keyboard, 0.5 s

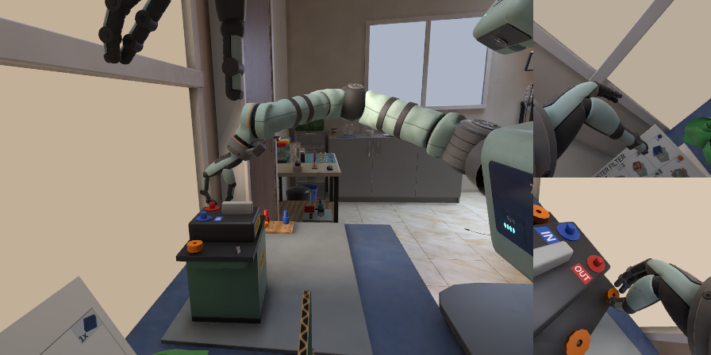R -114 209 702, 0 100 0, -100 0 -1, 17, tips 13 24 104, 20 55 105, 6 53 105. L -71 -32 275, -34 94 5, 93 34 -14, 81, tips 13 10 103, 18 -89 104, 3 -90 105. Base. Camera 413, -1 22 98, 100 4 0

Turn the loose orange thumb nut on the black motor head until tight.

R> f9 e6 x4 thumb 0 2 0 index 0 -2 0 L> w1
